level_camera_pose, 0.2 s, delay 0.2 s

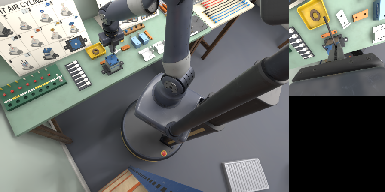R -79 690 554, 0 100 1, 84 0 54, 4. Base. Camera 1608, 12 91 39, 99 -13 0
R480673388500600501584500554004 B500500500

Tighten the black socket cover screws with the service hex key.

R481673389500600501592500540000
